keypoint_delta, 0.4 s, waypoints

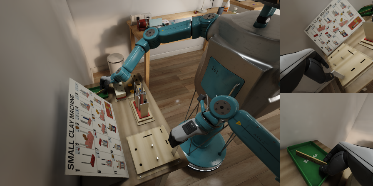R -270 645 649, -43 88 -21, -62 -12 78, 6, tips 16 31 125, 15 62 126, 7 43 73. L 130 518 227, -1 100 0, 95 1 32, 11, tips 15 -28 125, 15 -65 125, 6 -44 75. Base. Camera 667, -2 72 69, 100 3 0

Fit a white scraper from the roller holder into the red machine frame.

R503491502502500496497499503t500499500i500501500m500501502 L500500500504500501496500498t500500500i499499500m500500500 B500500500
